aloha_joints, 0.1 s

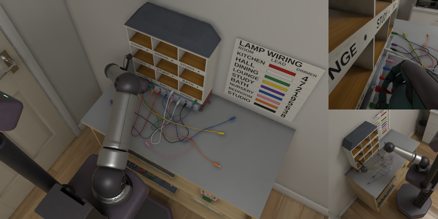R joints -20 72 32 66 99 -80 -2, 635 233 71, 50 -2 -87, -3 -100 0, 1, tips 18 35 106, 19 56 107, 7 45 63, -10 43 56, -22 42 51. Torso joints 735. Base. Camera -88 -370 1327, 43 30 -85, 51 -86 -5
[-0.347, 1.260, 0.567, 1.150, 1.726, -1.404, -0.040, 0.01, 0.018, 0.035, 0.106, 0.019, 0.056, 0.107, 0.007, 0.045, 0.063, -0.010, 0.043, 0.056, -0.022, 0.042, 0.051, 0.735, 0.000, 0.000, 0.000]

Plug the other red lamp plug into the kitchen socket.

[-0.352, 1.279, 0.566, 1.100, 1.731, -1.413, -0.063, 0.00, 0.018, 0.042, 0.102, 0.020, 0.048, 0.103, 0.007, 0.045, 0.063, -0.010, 0.043, 0.056, -0.021, 0.041, 0.051, 0.735, 0.000, 0.000, 0.000]
